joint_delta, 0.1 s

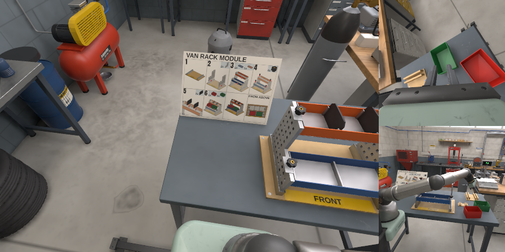R joints 93 69 80 63 -96 66 -92, 375 -710 197, 13 -60 -79, -89 28 -35, 24. Torso joints 588. Base. Camera 7 161 682, 62 9 -78, 14 -99 0

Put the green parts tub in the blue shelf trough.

R486520499480451515407500 T501 B500500500
